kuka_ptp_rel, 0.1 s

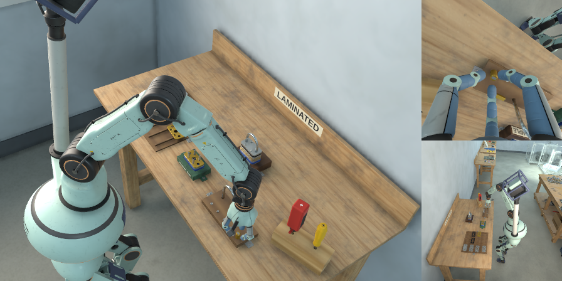R joints 33 30 103 7 41 -142, 402 -271 55, 1 0 -100, -24 97 0, 27, tips 0 -22 146, 19 11 147, -18 11 147. Torso joints 268. Base. Camera -16 -995 1317, 26 65 -71, 94 -33 5

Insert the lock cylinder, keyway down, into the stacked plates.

PTP_REL {A1 -0.26, A2 0.64, A3 0.04, A4 0.04, A5 -0.68, A6 0.17}
